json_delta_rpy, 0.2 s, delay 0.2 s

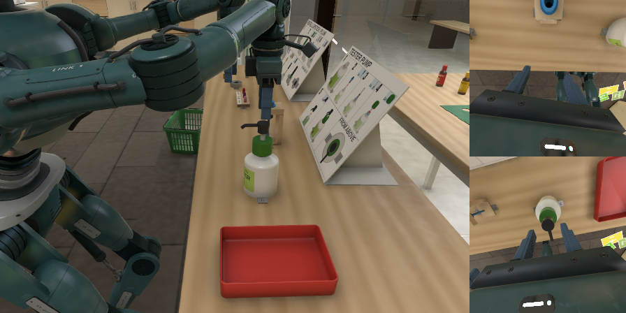R 521 12 1038, 0 1 -100, -1 -100 -1, 50. L 452 272 1040, -1 0 -100, -21 -98 0, 67. Base. Camera 430 -680 1317, 3 86 -50, 100 -3 0

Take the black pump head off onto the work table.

{"right": {"position": {"x": 0.4, "y": -0.3, "z": -15.9}}}
